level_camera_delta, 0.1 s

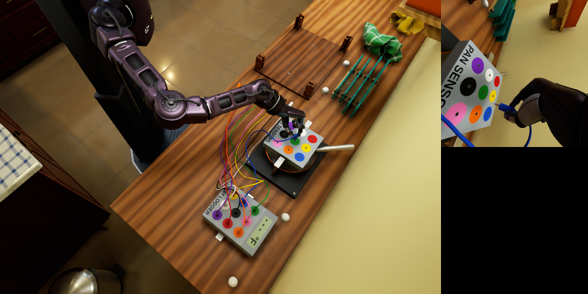R 237 733 424, 25 72 -65, 95 -6 31, 2, tips 15 29 104, 14 49 104, 6 38 53, -9 36 47, -18 34 43. Base. Camera 942, -1 89 46, 100 2 0

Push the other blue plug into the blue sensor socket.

R515510471489494501498t500512496i502490496m500500500r500500500l500501499 B500500500
